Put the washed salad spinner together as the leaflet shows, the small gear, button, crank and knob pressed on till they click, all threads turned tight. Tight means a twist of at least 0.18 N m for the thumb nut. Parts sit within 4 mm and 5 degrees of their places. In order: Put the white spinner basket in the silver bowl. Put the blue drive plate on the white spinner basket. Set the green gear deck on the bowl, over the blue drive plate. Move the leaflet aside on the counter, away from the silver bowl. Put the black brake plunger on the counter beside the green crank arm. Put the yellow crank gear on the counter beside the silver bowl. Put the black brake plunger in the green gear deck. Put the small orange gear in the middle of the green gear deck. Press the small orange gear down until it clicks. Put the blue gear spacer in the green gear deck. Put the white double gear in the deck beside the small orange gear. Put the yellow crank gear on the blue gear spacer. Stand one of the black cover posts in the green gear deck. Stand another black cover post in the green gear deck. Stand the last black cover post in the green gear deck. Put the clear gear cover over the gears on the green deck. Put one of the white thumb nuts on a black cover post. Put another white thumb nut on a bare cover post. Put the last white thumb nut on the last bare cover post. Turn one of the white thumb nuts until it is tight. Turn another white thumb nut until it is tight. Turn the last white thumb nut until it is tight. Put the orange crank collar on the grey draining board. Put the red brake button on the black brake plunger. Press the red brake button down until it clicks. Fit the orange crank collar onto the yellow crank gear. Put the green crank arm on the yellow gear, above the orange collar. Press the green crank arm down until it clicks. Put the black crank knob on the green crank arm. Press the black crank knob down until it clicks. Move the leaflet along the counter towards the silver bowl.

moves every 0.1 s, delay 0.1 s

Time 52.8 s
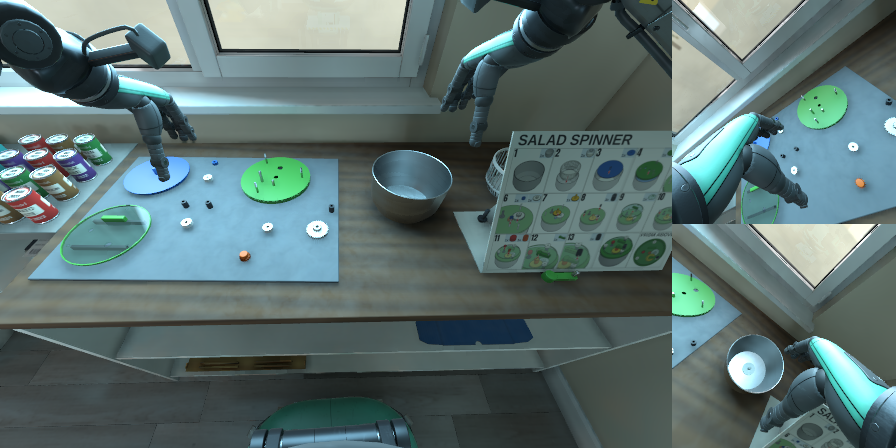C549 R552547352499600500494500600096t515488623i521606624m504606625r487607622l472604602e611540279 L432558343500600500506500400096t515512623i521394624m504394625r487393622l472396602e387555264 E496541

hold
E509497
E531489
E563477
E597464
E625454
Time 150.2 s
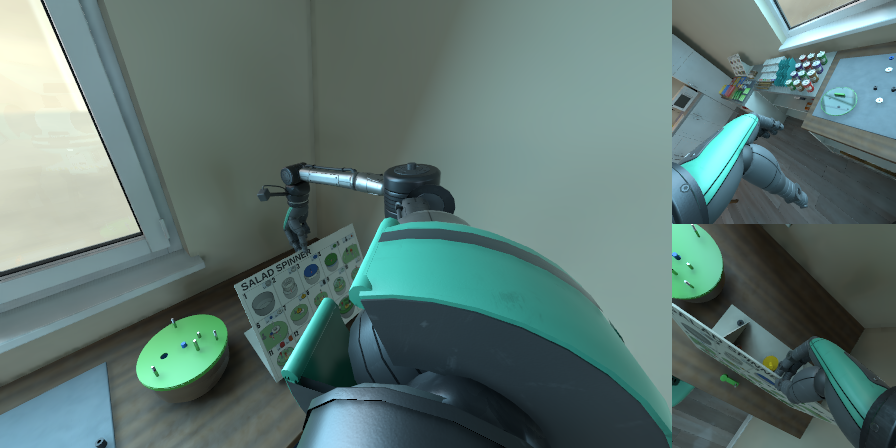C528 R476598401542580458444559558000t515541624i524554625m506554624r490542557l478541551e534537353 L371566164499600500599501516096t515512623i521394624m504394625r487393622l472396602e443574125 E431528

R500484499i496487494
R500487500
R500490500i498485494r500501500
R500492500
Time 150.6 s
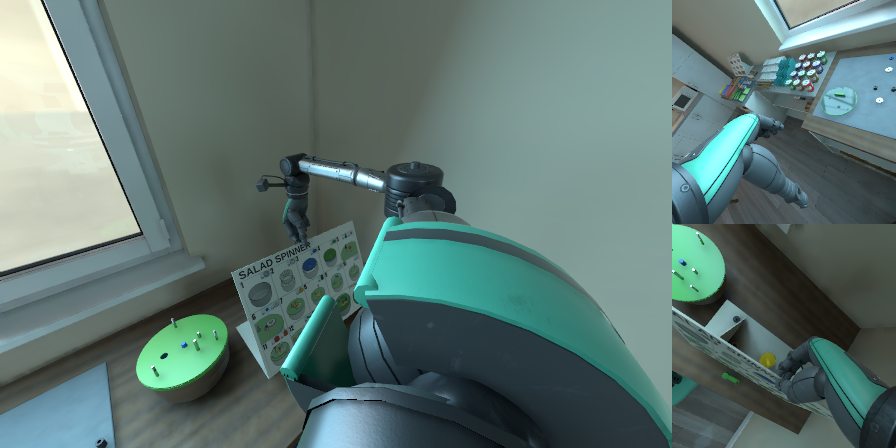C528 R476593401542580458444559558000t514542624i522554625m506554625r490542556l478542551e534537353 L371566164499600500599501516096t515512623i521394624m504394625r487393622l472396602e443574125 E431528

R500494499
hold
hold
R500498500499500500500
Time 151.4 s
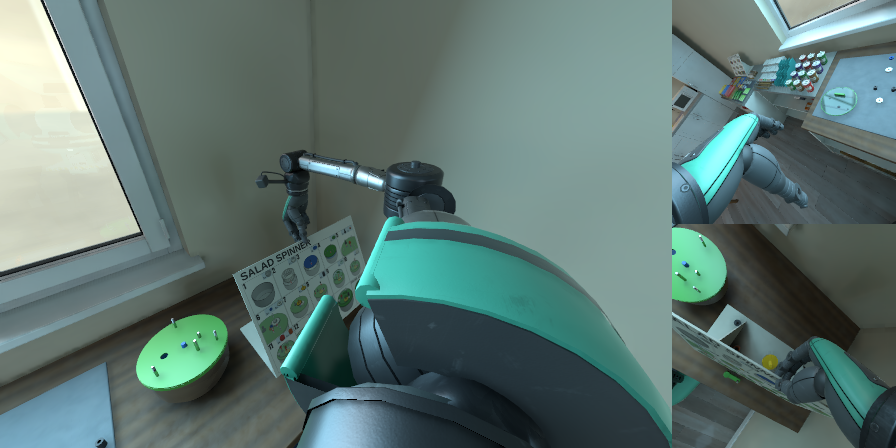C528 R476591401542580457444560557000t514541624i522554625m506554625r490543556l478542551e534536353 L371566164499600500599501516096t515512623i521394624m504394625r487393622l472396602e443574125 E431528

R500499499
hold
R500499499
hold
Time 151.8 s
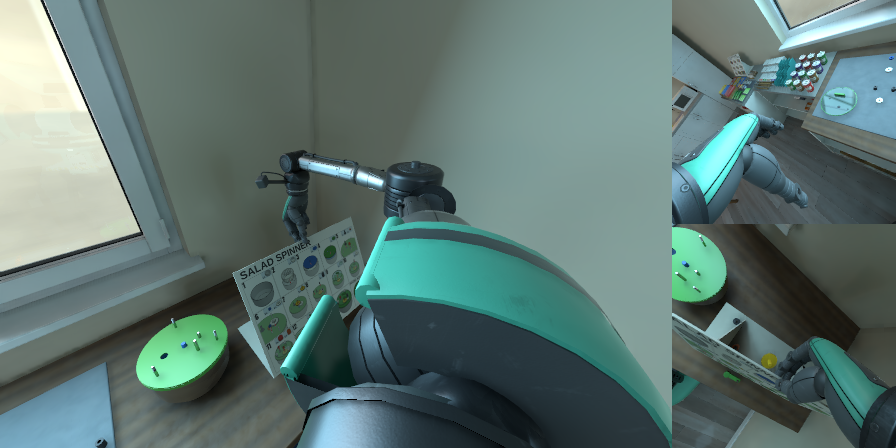C528 R476591401542580457444560557000t514541624i522554625m506554625r490543556l478542551e534536353 L371566164499600500599501516096t515512623i521394624m504394625r487393622l472396602e443574125 E431528

hold
R500499499500499499500
R500499499500497499500
R499498499500496500500
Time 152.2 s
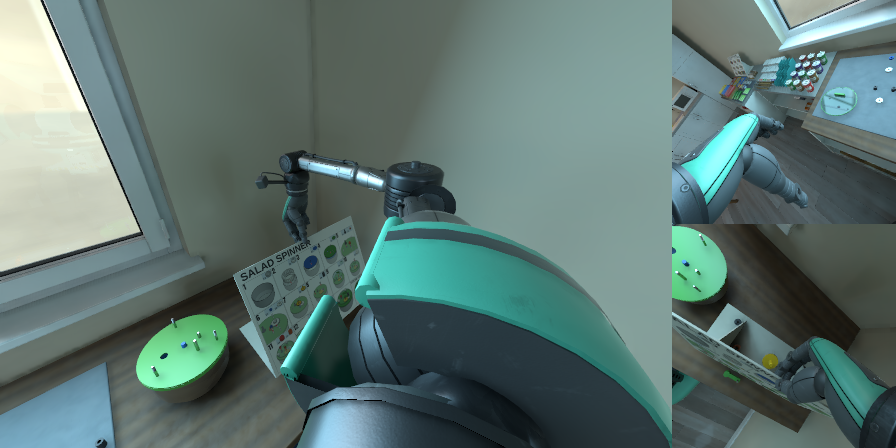C528 R476591401543580458444560557000t514541624i522554625m506554625r490543556l478542551e534536353 L371566164499600500599501516096t515512623i521394624m504394625r487393622l472396602e443574125 E431528

R499498500500495500500
R500498501500493500500
R500499501499491500500
R499499502499490500500
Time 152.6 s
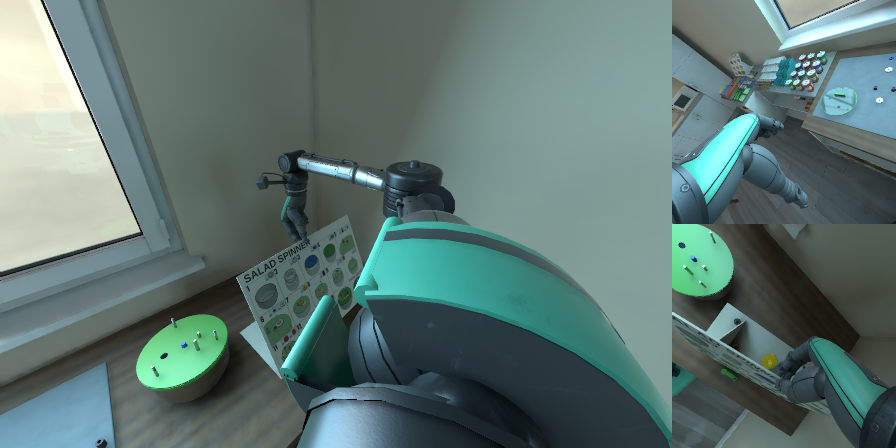C528 R476591401546580462439560552000t514541624i522554625m506554625r490543556l478542551e533536353 L371566164499600500599501516096t515512623i521394624m504394625r487393622l472396602e443574125 E431528

R499499503500489500500
R500498505500488500500
R500498506500486500500
R500499507500486500500
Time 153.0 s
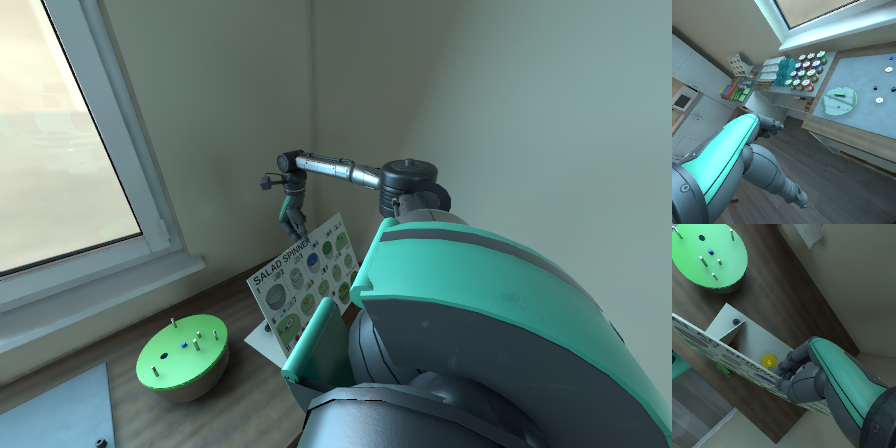C528 R476591403551580469431560541000t514541624i522554625m506554625r490543556l478542551e532535353 L371566164499600500599501516096t515512623i521394624m504394625r487393622l472396602e443574125 E431528

R500499508500486499500t502532483i498485493m499486493
R501499510500486499500
R501498511500485500500
R501499512500485500500i497487494
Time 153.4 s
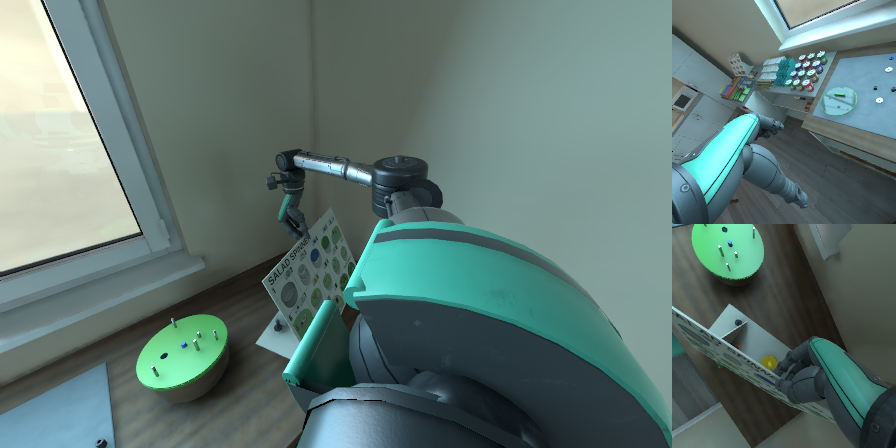C528 R476591407557580481424560526000t514541624i524553625m501553624r490543556l478542551e528534354 L371566164499600500599501516096t515512623i521394624m504394625r487393622l472396602e443574125 E431528

R501498512500484500500
R501498512500484500500
R501498512500485500500
R501499512500486500500
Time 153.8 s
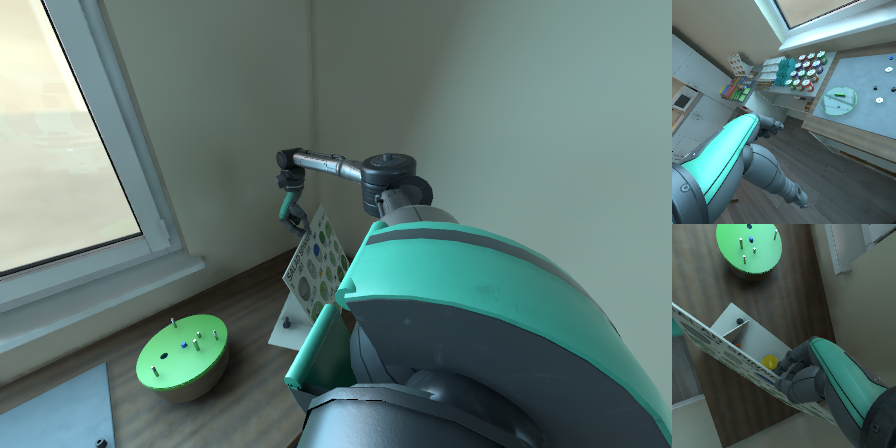C528 R477591413559580494420560508000t515541624i524554625m501553625r490543556l478542551e523533354 L371566164499600500599501516096t515512623i521394624m504394625r487393622l472396602e443574125 E431528

R501499512500486499500t500533482i496486493
R502498511501485499500
R502498511501485500500
R502498511500485500500
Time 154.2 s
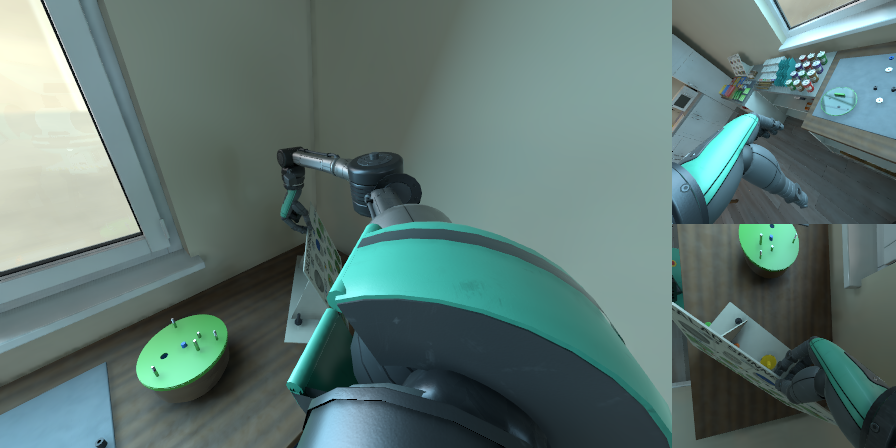C528 R478591418560580507420560491000t514541624i524554625m501553625r490543556l478542551e518533354 L371566164499600500599501516096t515512623i521394624m504394625r487393622l472396602e443574125 E431528

R501499510500485499500i496485494m504486492
R501499508500485499500
R501498507500485500500
R502498506500485500500
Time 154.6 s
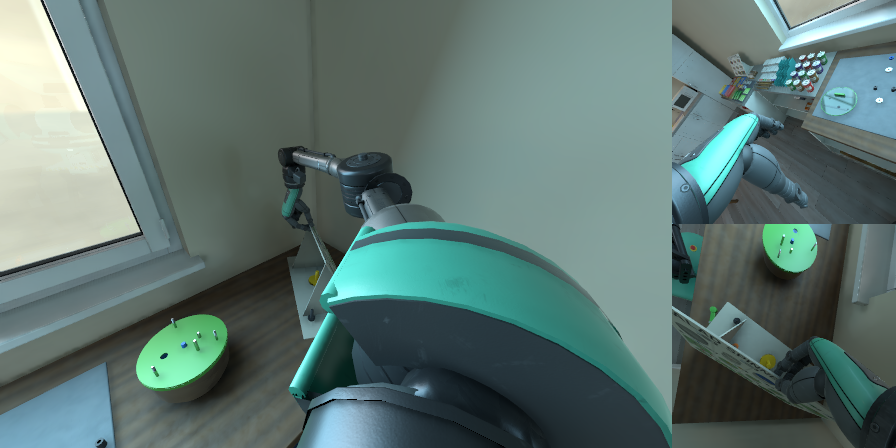C528 R478591423557580519424560474000t514541624i524553625m504554625r490543556l478542551e514533354 L371566164499600500599501516096t515512623i521394624m504394625r487393622l472396602e443574125 E431528

R502498504500485500500
R501499502500485499500
R501499501500485499500
R501499500500485500500
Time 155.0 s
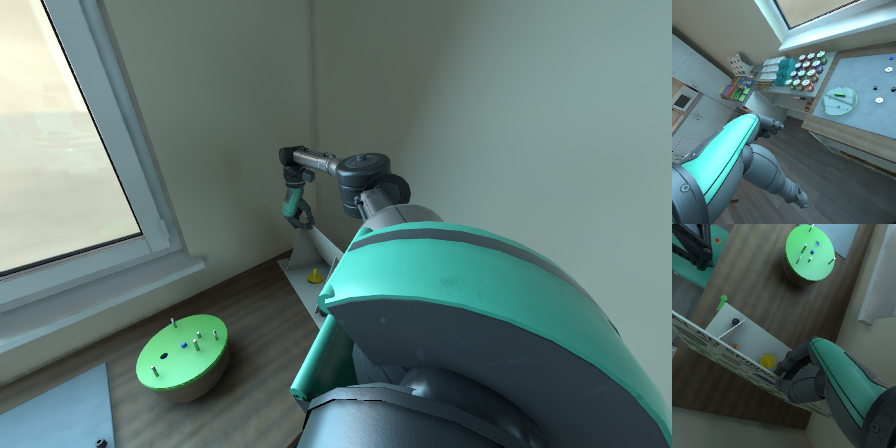C528 R478591425551580531432560458000t514541624i524553625m504554625r490543556l478542551e513533354 L371566164499600500599501516096t515512623i521394624m504394625r487393622l472396602e443574125 E431528

R501498498500485500500
R501498498500486500500
R501498498500486500500
R502499498500486500500t499532482i496485492
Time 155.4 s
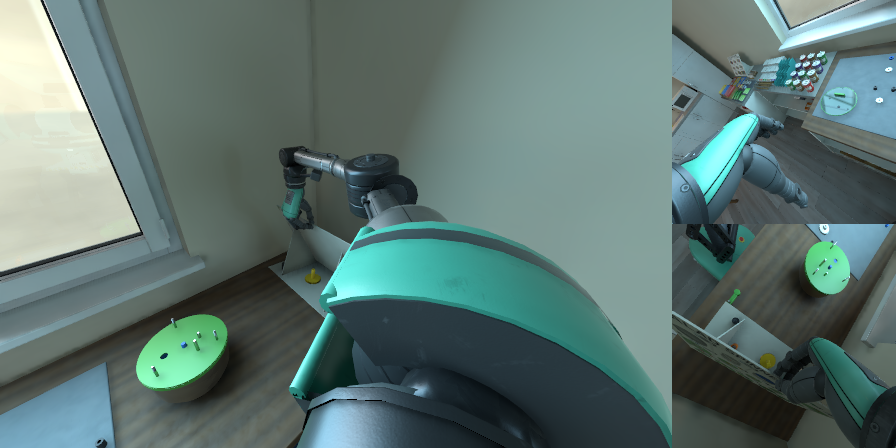C528 R478591425543580541442560445000t514541624i524553625m504554625r490543556l478542551e517534355 L371566164499600500599501516096t515512623i521394624m504394625r487393622l472396602e443574125 E431528

R501499498500485500500
R501499498500485499500e507497499
R501499498500485499500
R501498498500485500500
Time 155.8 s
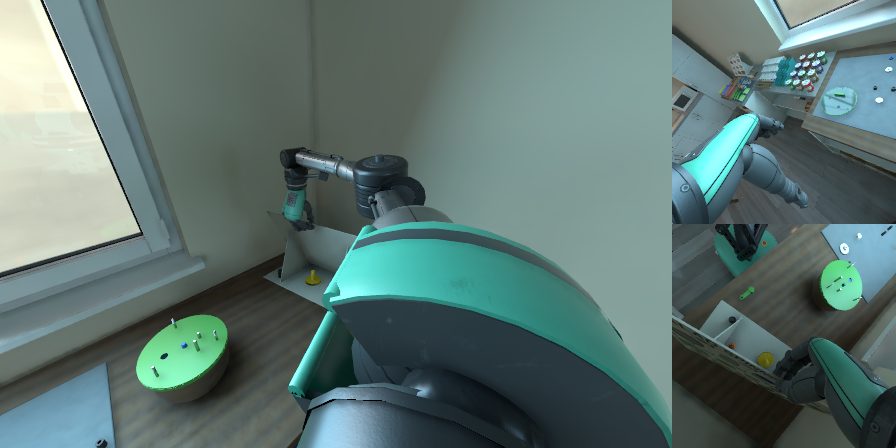C528 R479592425534580549455560433000t514541624i525552624m504554625r490543556l478542551e520534354 L371567164499600500599501516096t515512623i521394624m504394625r487393622l472396602e443575125 E431528

R502499499500485500500
R502499499500485500500
R501499499500486500500
R502499499500486500500
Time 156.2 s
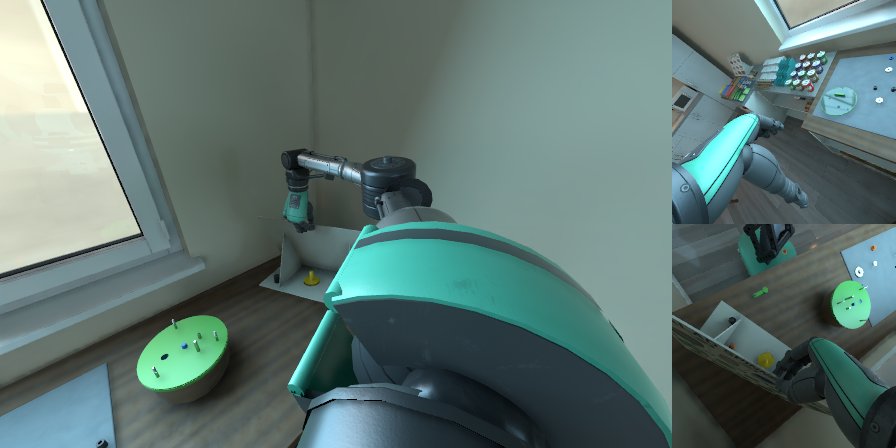C528 R479592425522580555471560425000t514541624i525552624m504554625r490543556l478542551e523535354 L371567164499600500599501516096t515512623i521394624m504394625r487393622l472396602e443575125 E431528

R501498498500486500500
R501498498501487500500
R501498499501489500500
R501499500500491500500
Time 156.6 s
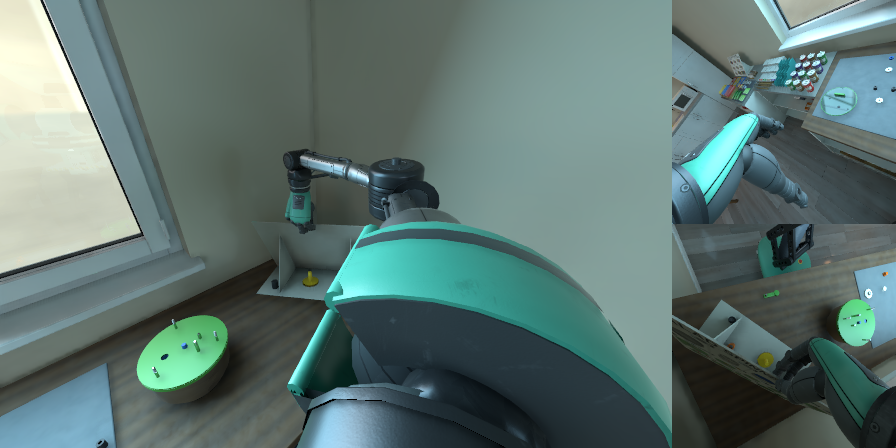C528 R479592425511580559485560421000t514541624i525552624m504554625r490543556l478542551e527535354 L371567164499600500599501516096t515512623i521394624m504394625r487393622l472396602e443575125 E431528

R501499500500492499500
R501499499500493499500
R501498499501494500500
R501498499501496500500t500533482i494485493
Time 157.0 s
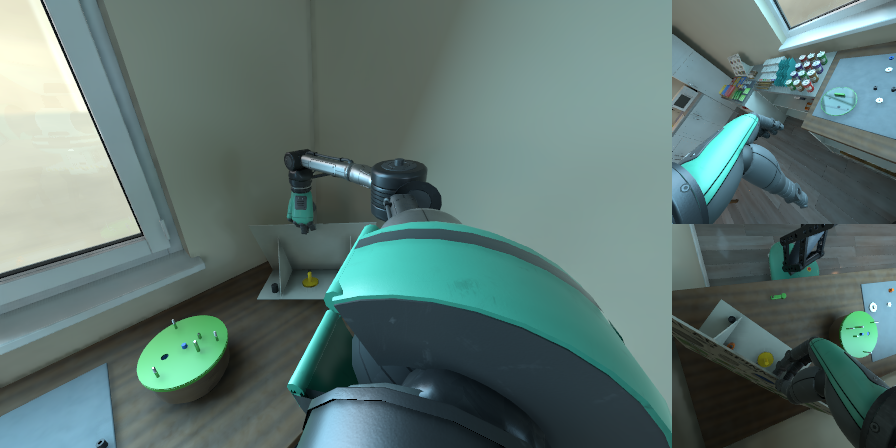C528 R479592425505580559495560420000t514541624i525552624m504554625r490543556l478542551e528535354 L371567164499600500599501516096t515512623i521394624m504394625r487393622l472396602e443575125 E431528

R501498499500497500500
R500499499
hold
hold
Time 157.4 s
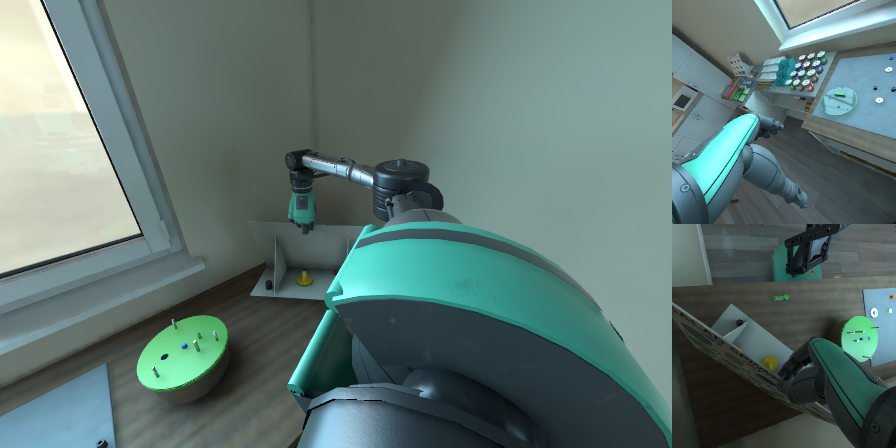C528 R479592425502580559497559420000t511541623i517554625m504554624r490543556l478542551e528536354 L371567164499600500599501516096t515512623i521394624m504394625r487393622l472396602e443575125 E431528

hold
hold
hold
R500498500
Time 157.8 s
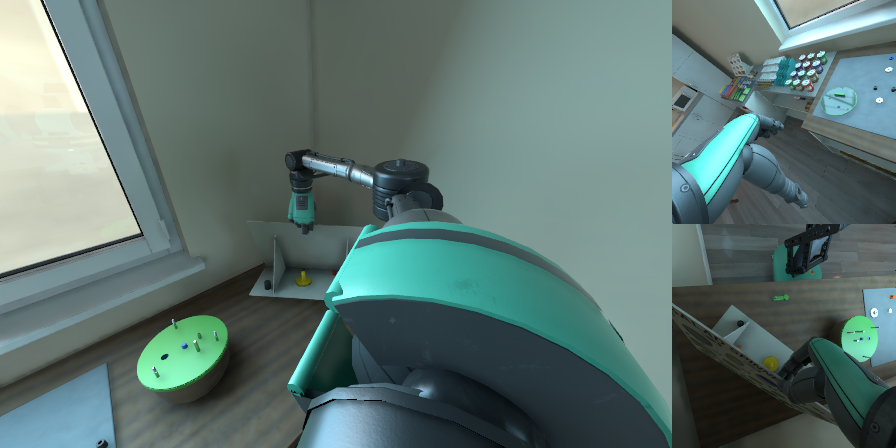C528 R479592425502580559497559420000t511541623i517554624m504554624r490543556l478542551e528536354 L371567164499600500599501516096t515512623i521394624m504394625r487393622l472396602e443575125 E431528

hold
R500498500
hold
hold
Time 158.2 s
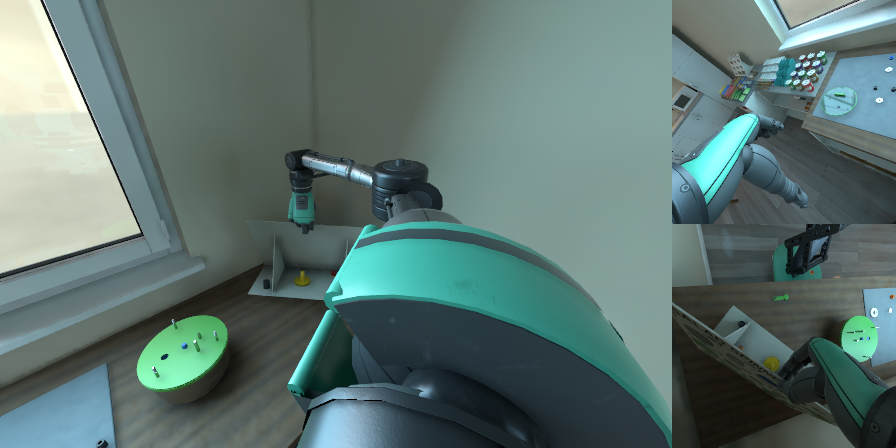C528 R479592425502580559497559420000t511541623i517554625m504554624r490543556l478542551e528536354 L371567164499600500599501516096t515512623i521394624m504394625r487393622l472396602e443575125 E431528

R501502499
R500506499
R500511499
R500514500
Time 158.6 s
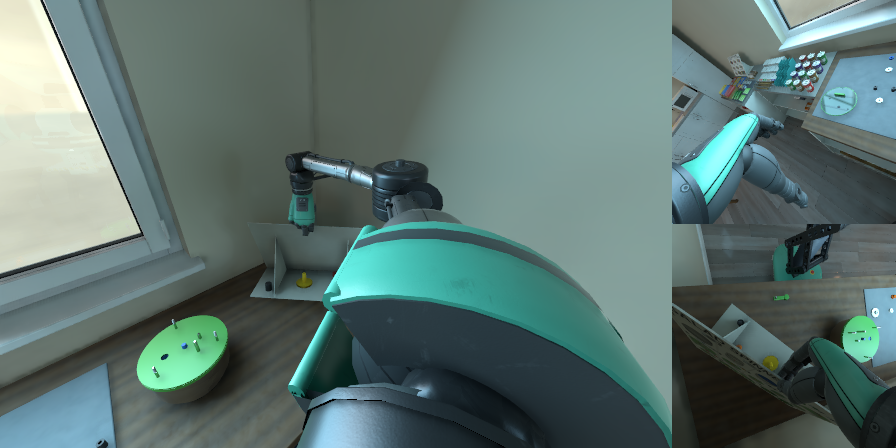C528 R479594425502580559497559420000t511541623i517554624m504554624r490543556l478542551e528536354 L371567164499600500599501516096t515512623i521394624m504394625r487393622l472396602e443575125 E431528

R500516499
R500515499501500501500
R500514498
R501512498
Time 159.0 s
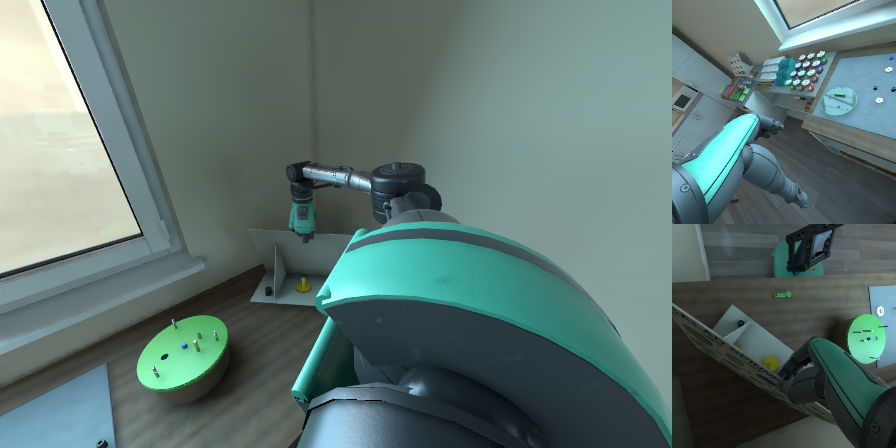C528 R479601425502580560497560420000t511541623i517554625m504554624r490543556l478542551e528537354 L371567164499600500599501516096t515512623i521394624m504394625r487393622l472396602e443575125 E431528

R500510496t502532483i503483492m501486493
R500508493
R500507491
R500506490
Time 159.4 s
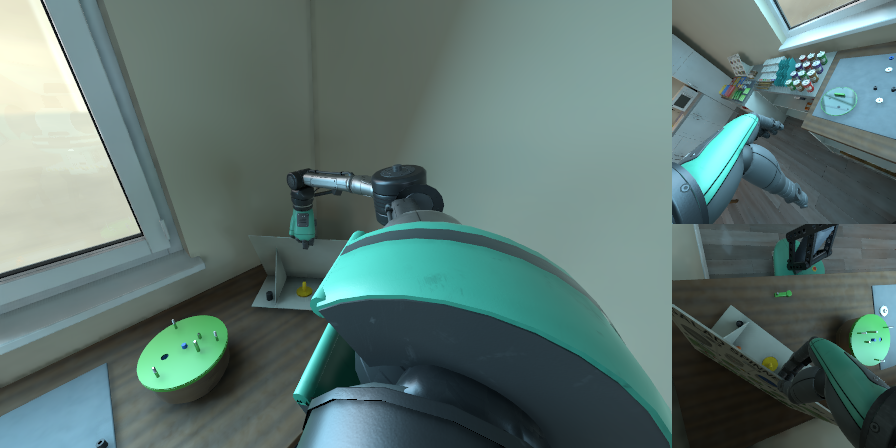C528 R479606423502580560497560420000t510541623i517554624m503554625r490543556l478542551e529538354 L371567164499600500599501516096t515512623i521394624m504394625r487393622l472396602e443575125 E431528

R500504489
R500503489
R500504490
R499504491
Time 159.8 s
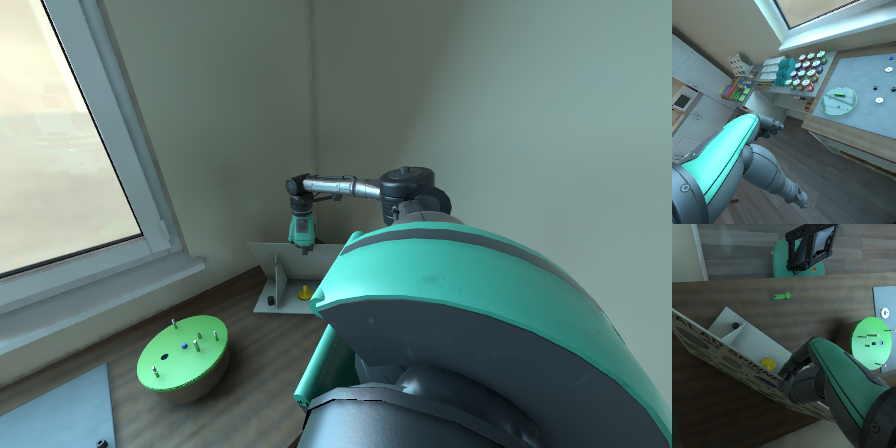C528 R479608419502580560497560420000t510541623i517553624m503554625r490543556l478542551e532539353 L371567164499600500599501516096t515512623i521394624m504394625r487393622l472396602e443575125 E431528

R499503493
R500503495
hold
hold
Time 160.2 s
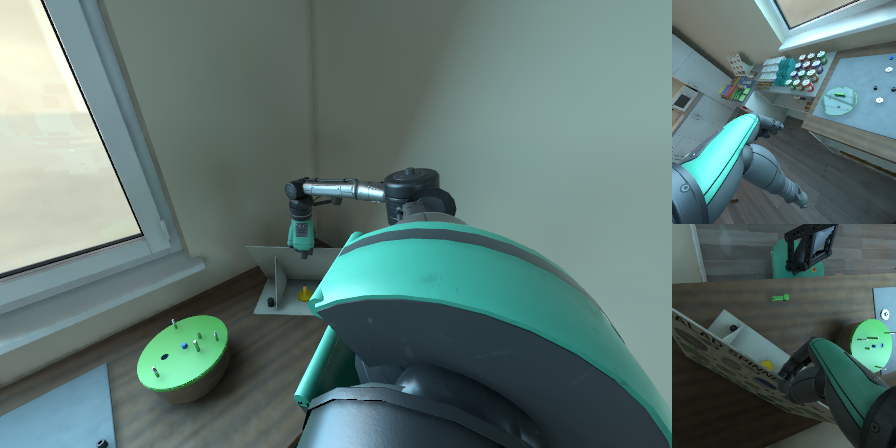C528 R479609417502580560497560420000t510541623i517553624m503554625r490543556l478542551e534539353 L371567164499600500599501516096t515512623i521394624m504394625r487393622l472396602e443575125 E431528

hold
R500500500t502525489i503484493m502488494
Rt500509497i502495498m501496498
Rt500499500i499501500m499500500
Rm498501500
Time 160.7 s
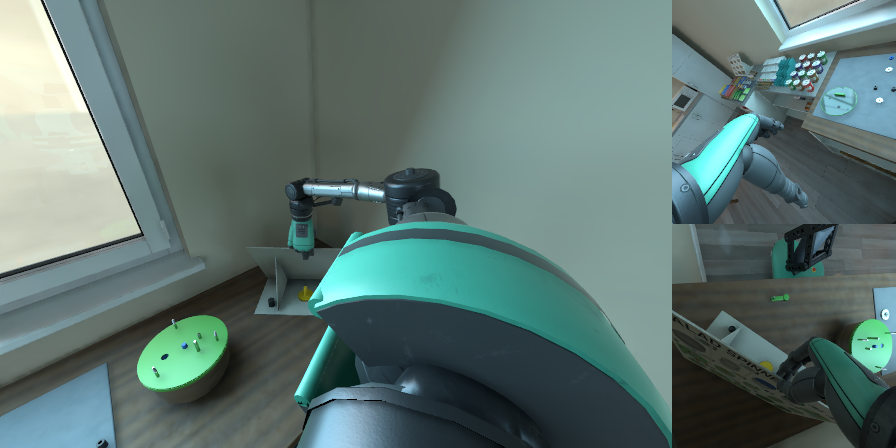C528 R479610417502580560497560420000t511540624i520554625m505554625r490543556l478542551e535539353 L371567164499600500599501516096t515512623i521394624m504394625r487393622l472396602e443575125 E431528

Rt499499500i498502500m499502500
Rt499499500i499502500m499502500
Rt501493500i500507500m500507500r500499502l500499502
Rt503485500i502514501m501513500r500497504l500499503
Rt504482500i503518501m502517500r500498506l501498506
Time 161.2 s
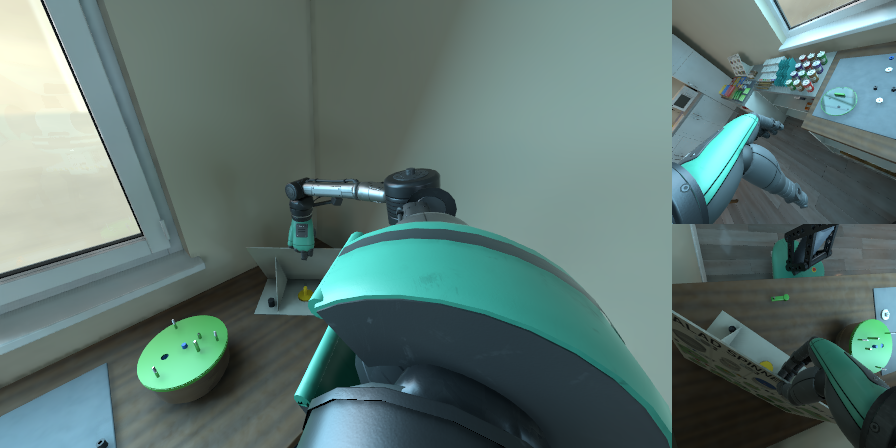C528 R479610417502580560497560420005t510537624i516557625m503557625r490543556l478542551e535539353 L371567164499600500599501516096t515512623i521394624m504394625r487393622l472396602e443575125 E431528

Ri505514500m502513500r500499504l501499503
Ri505506500m502507500r500500502
Rr500500502l500500502
Rt501499500
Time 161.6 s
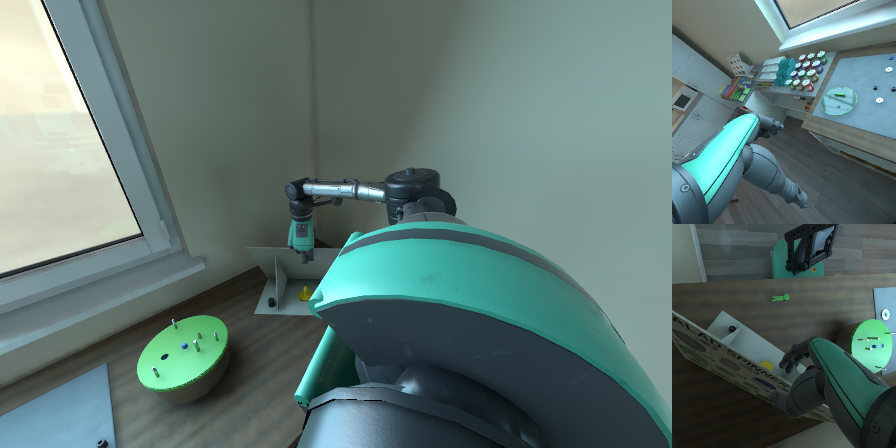C528 R479610417502580560497560420039t514520624i521575625m505574625r490541562l478540555e534539353 L371567164499600500599501516096t515512623i521394624m504394625r487393622l472396602e443575125 E431528

R500496497i501500500r500500502
R500493494r500500502l500500502
R500489492r500500502
R499486490r500500502
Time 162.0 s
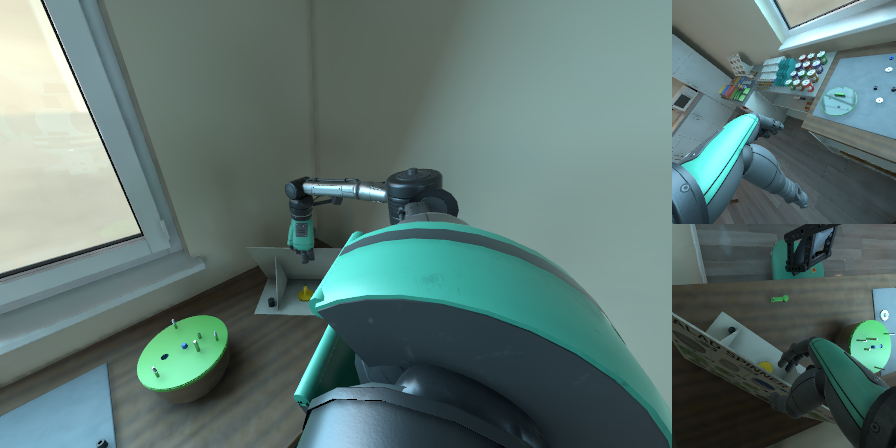C528 R479608415502580560497560420040t515519624i523574625m506574625r490540564l478540558e536539352 L371567164499600500599501516096t515512623i521394624m504394625r487393622l472396602e443575125 E431528

R499484488
R499484488l501499501
R500485489
R500487490
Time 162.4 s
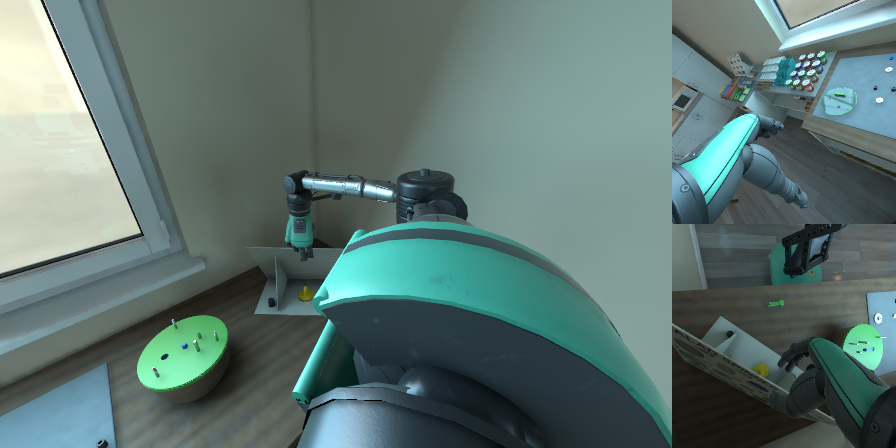C528 R479602411502580560497560420040t515519624i524574625m506574625r490540566l478540559e540539351 L371567164499600500599501516096t515512623i521394624m504394625r487393622l472396602e443575125 E431528

R500492494
hold
hold
hold
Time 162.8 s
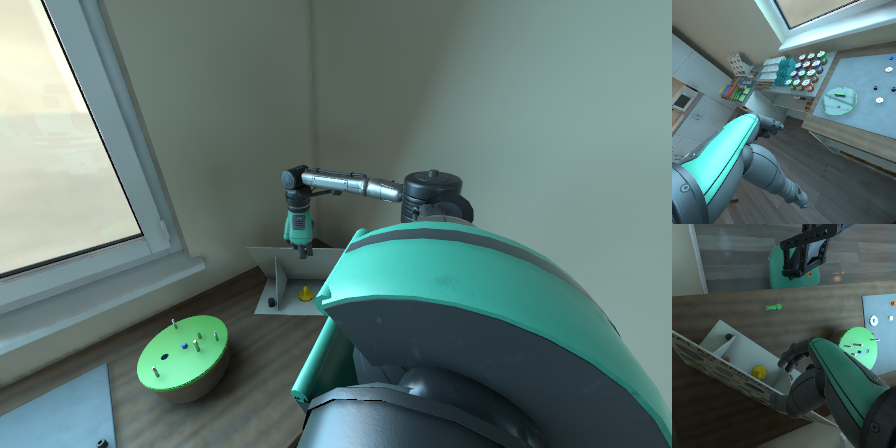C528 R479599408502580560497560420040t515519624i524574625m506574625r490540566l479539560e541540351 L371567164499600500599501516096t515512623i521394624m504394625r487393622l472396602e443575125 E431528

hold
hold
R499501500
hold
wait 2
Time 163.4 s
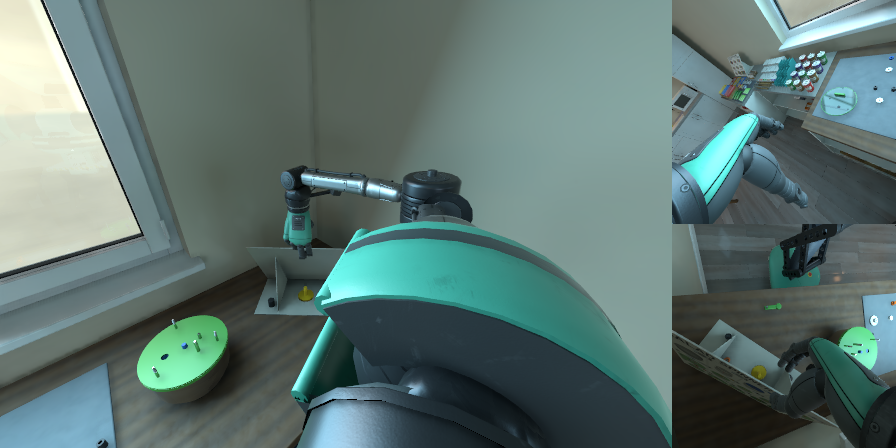C528 R478599408502580560497560420040t515519624i524574625m506574625r490540566l479539560e541539351 L371567164499600500599501516096t515512623i521394624m504394625r487393622l472396602e443575125 E431528

Rt500499501i500502501m500499500
Rt500493502i499509502m500491496
Rt500482501i496520501m499475479
Rt500474499i493525499m500470459
Rt500475497i494522496m500479459
Ri495512497m501493474
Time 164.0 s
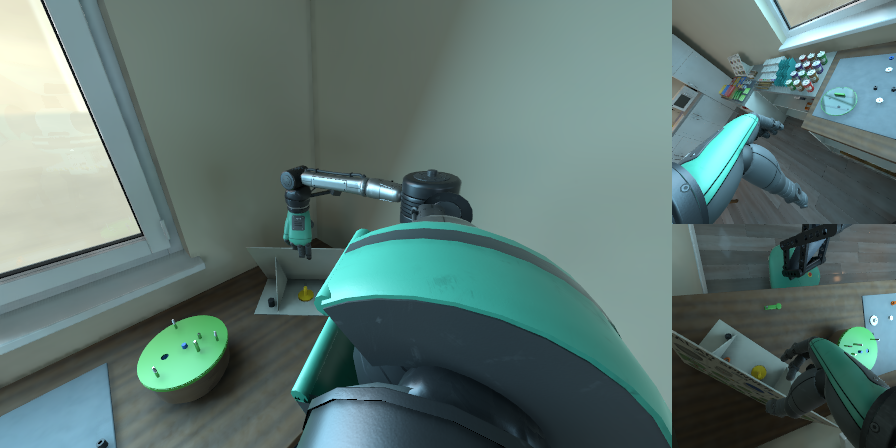C528 R478599408502580560497560420053t515504626i520593627m505550604r490540566l479539560e541539351 L371567164499600500599501516096t515512623i521394624m504394625r487393622l472396602e443575125 E431528

Rm501499490
Rm501500495
Rm500500496
R502497500499501500500t500511502i500495502
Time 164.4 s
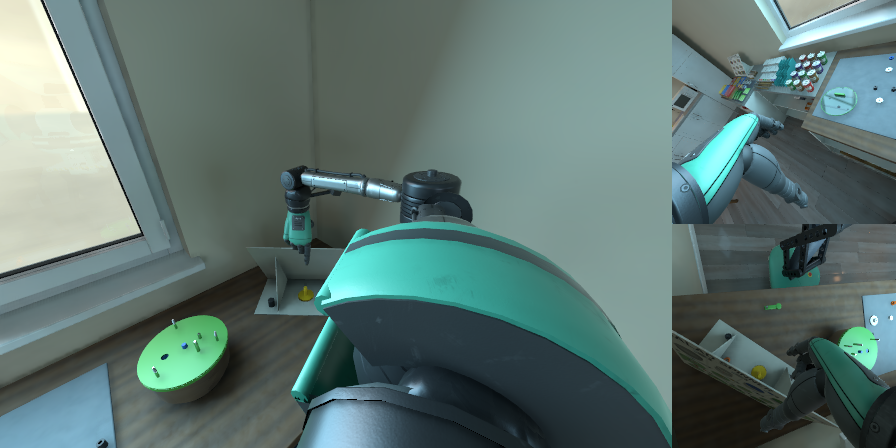C528 R478599408502580560497560420072t515488623i515606624m506543578r490540566l479539560e541539351 L371567164499600500599501516096t515512623i521394624m504394625r487393622l472396602e443575125 E431528

R504492501499504499500t500517502i500490502
R506490502498509499500t500516501i500489501
R506492502497514499500t500511500i500488500
R507495502496517499500t500510500i500490500
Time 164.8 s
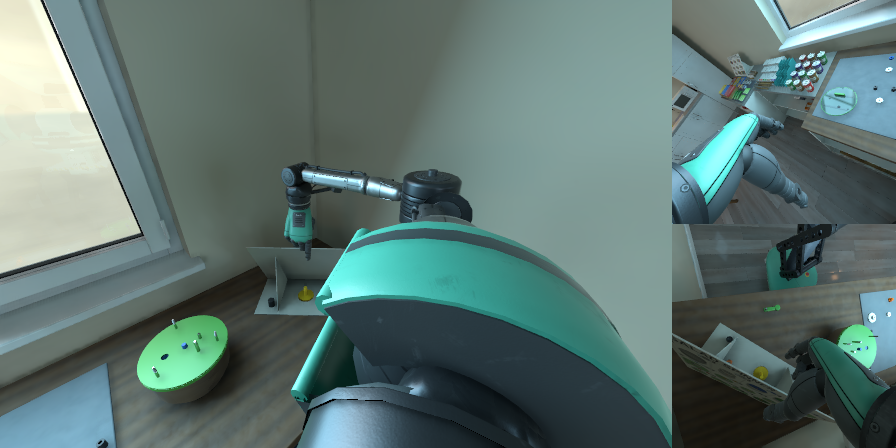C528 R480597409506581558493559419052t515502625i515596626m506543575r490540566l479539560e541539351 L371567164499600500599501516096t515512623i521394624m504394625r487393622l472396602e443575125 E431528

R507497502496519499500t500513500i500488500
R507497503496519499500t500513500i500488500
R508497503495519500500t500511500i500489500
R509498503495518500500t500509500i500488500
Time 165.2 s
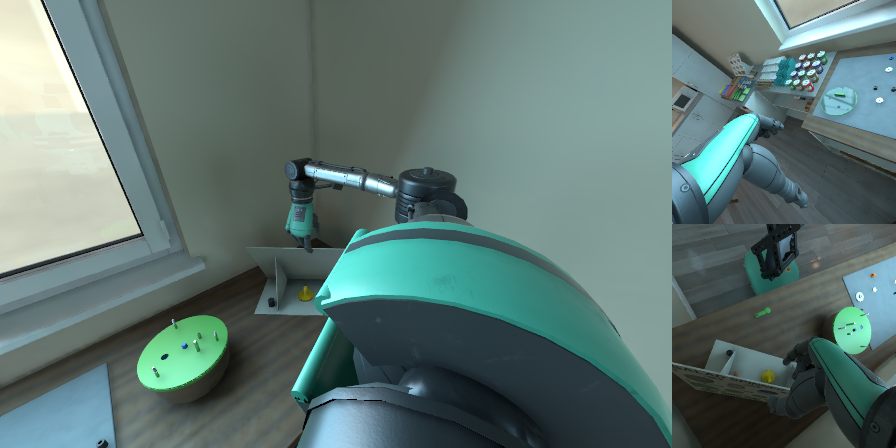C528 R483595409521584550472554421032t515516625i515582626m506543575r490540566l479539560e539539352 L371567164499600500599501516096t515512623i521394624m504394625r487393622l472396602e443575125 E431528

R509498503496518500500t500508500i500488500
R509499503496518500500t500502499i500495499m500500499
R509499503496519501500t502515496i502484496m500500497r500500498l500501498
R509499503496519501500t500502500i499498500m500501500r500499500l500501500
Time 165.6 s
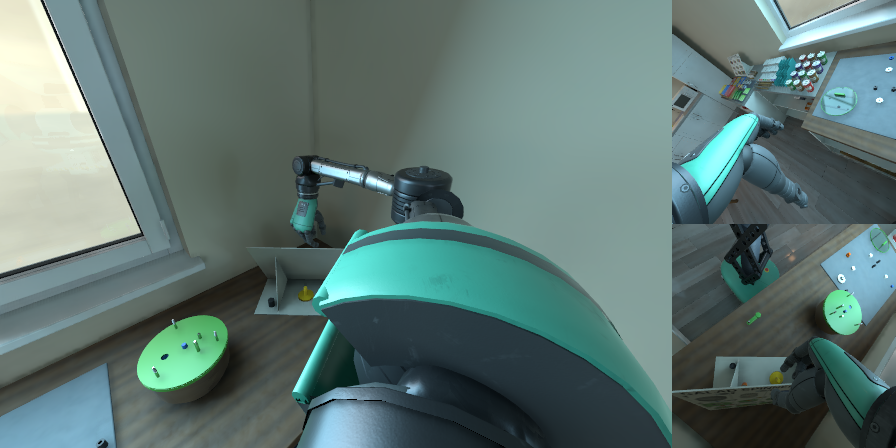C528 R487595410532587537452549427016t515525625i516569626m506543574r490540566l479539560e537538352 L371567164499600500599501516096t515512623i521394624m504394625r487393622l472396602e443575125 E431528

R510499503496518502500t501510498i501489498m500500499r500500499l500500499
R511499504496518502500t499495502i498505502m500500502r500500501l500499501
R511499504496519502500i499503501m500500501
R511500504497519502500
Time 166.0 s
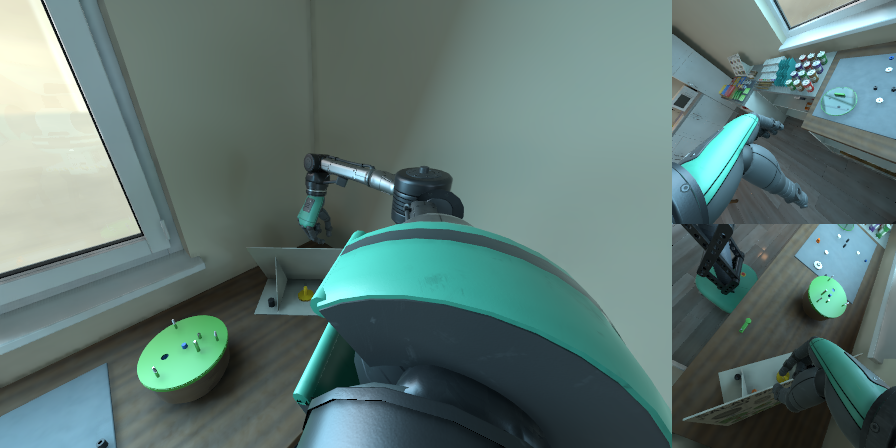C528 R492594411538590522433543440004t516533623i516560624m506543573r490540565l479539559e538538352 L371567164499600500599501516096t515512623i521394624m504394625r487393622l472396602e443575125 E431528

R511500503497518502500
R512500503497518503500
R512499503497519503500
R513499504497519503500
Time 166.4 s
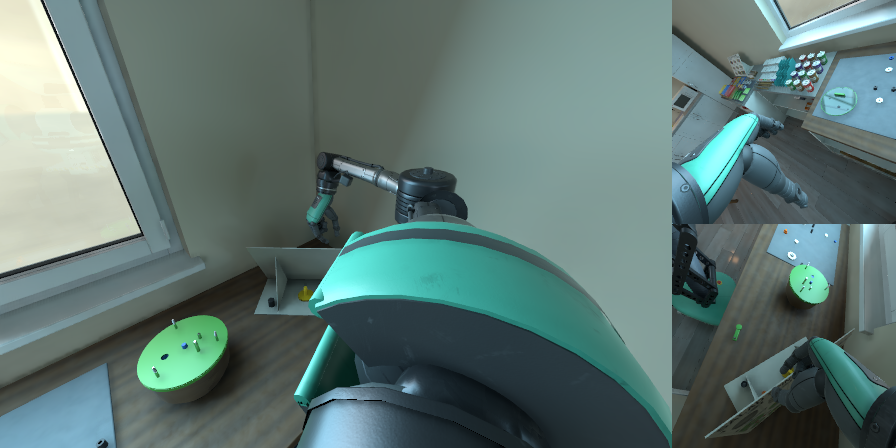C528 R496595412539592507418538458012t515527625i515566626m506543574r490540566l478539559e540539351 L371567164499600500599501516096t515512623i521394624m504394625r487393622l472396602e443575125 E431528

R513500504497518504500
R514500504497518504500
R514500503498518504500
R514500503498519504500e514506493
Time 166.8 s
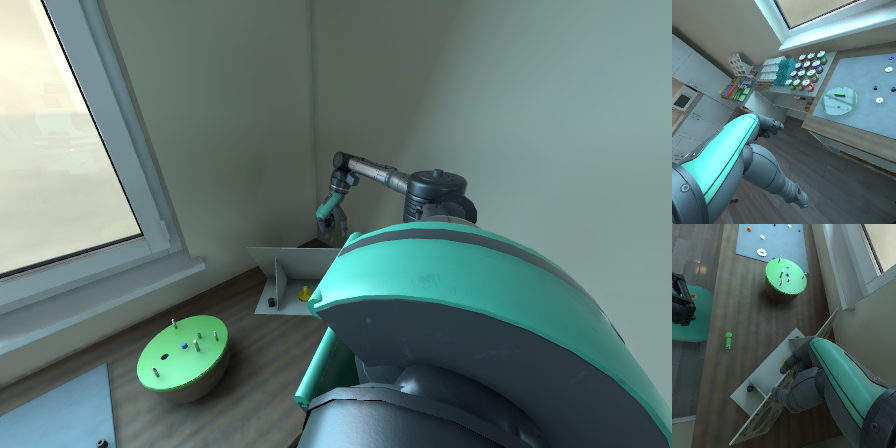C528 R502595413534594493407532480012t515527625i515566626m506543574r490540566l478539559e543539350 L371567164499600500599501516096t515512623i521394624m504394625r487393622l472396602e443575125 E431528

R515500503498519504500e514508493
R515499503499518504500
R515499503499518504500
R517501503499518504500
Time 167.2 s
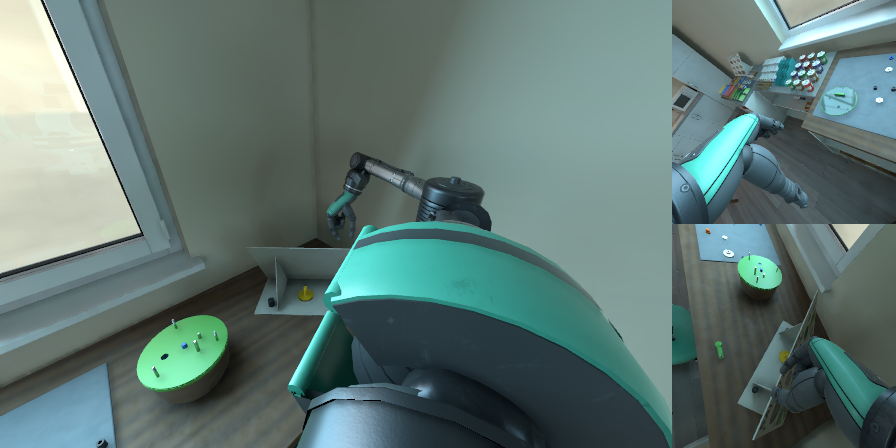C528 R507594414525595482404526505012t515527625i515566626m506543574r490540566l478539559e550542347 L371567164499600500599501516096t515512623i521394624m504394625r487393622l472396602e443575125 E431528

R517500503499519504500
R517499503500519504500
R518500503500519504500
R519500503500518505500
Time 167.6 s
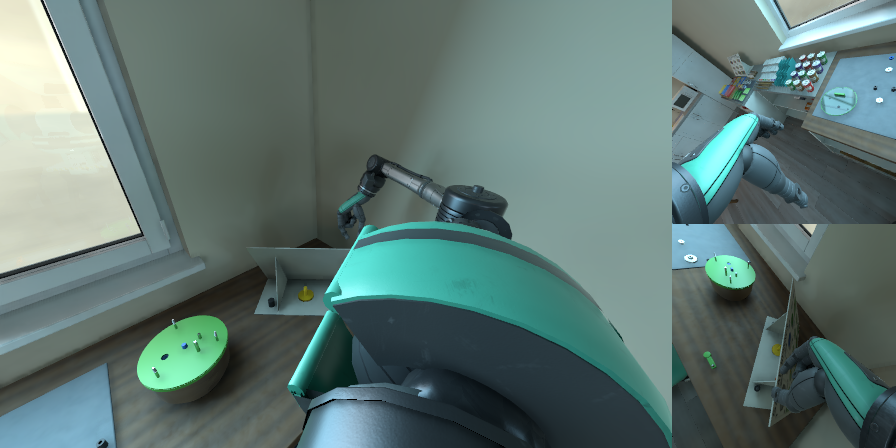C528 R514594415514596476407521530012t515527625i515566626m506543574r490540566l478539559e557544343 L371567164499600500599501516096t515512623i521394624m504394625r487393622l472396602e443575125 E431528

R520500503500518505500
R521500503501518504500
R522500503501519504500
R523500503501519504500
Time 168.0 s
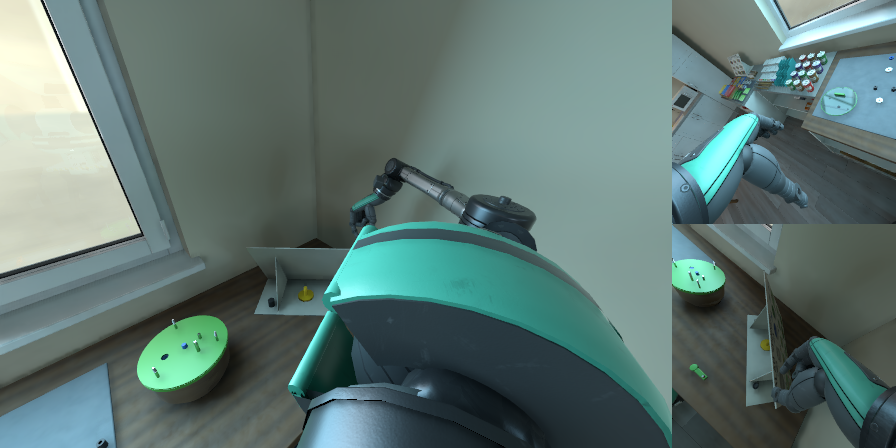C528 R521594416500597474417515554012t515527625i515566626m506543574r490540566l478539559e564546337 L371567164499600500599501516096t515512623i521394624m504394625r487393622l472396602e443575125 E431528

R524501503502518504500e516510483
R524505503502518504500e515510483
R524509503502519504500
R523516502502519503500
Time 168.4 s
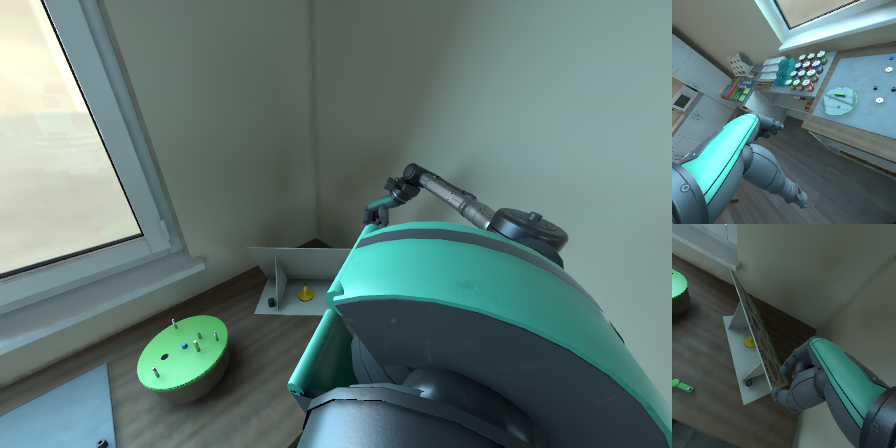C528 R531595418488597478434509574012t515527625i515566626m506543574r490540566l478539559e571550330 L371567164499600500599501516096t515512623i521394624m504394625r487393622l472396602e443575125 E431528

R521524502503518503500
R515533501503518503500
R510540500503519504500
R505548499503518503500
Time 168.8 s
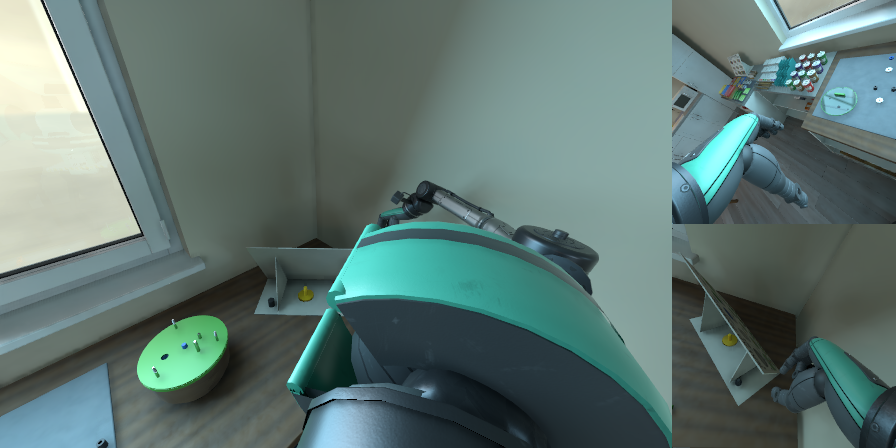C528 R539605419478597485455503589012t515527625i515566626m506543574r490540566l478539559e576553323 L371567164499600500599501516096t515512623i521394624m504394625r487393622l472396602e443575125 E431528

R502554499503515502500
R499557499503512501500
R499557499502508501500
R499552499502505501500
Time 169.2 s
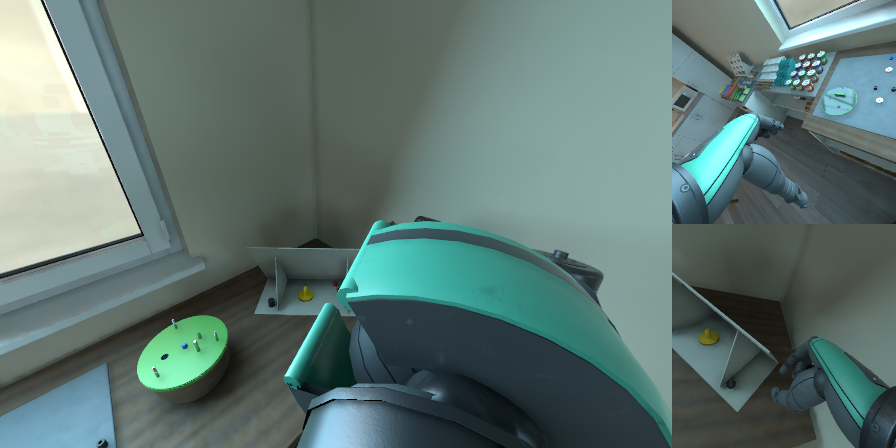C528 R540626419472596495476499597012t515527625i515566626m506543574r490540566l478539559e577560319 L371567164499600500599501516096t515512623i521394624m504394625r487393622l472396602e443575125 E431528

R500545499
R500535499
R500526500
R500516500
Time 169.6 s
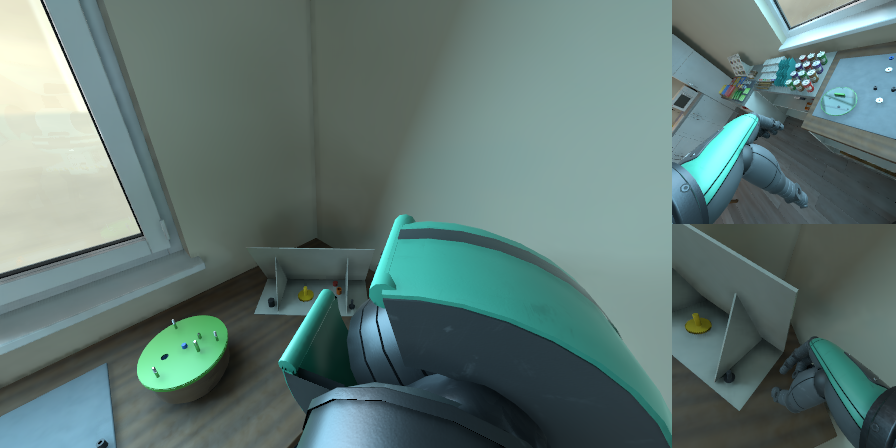C528 R540645419471596497481497598012t515527625i515566626m506543574r490540566l478539559e572569319 L371567164499600500599501516096t515512623i521394624m504394625r487393622l472396602e443575125 E431528

R500507500
hold
R500500500
hold
R497502500
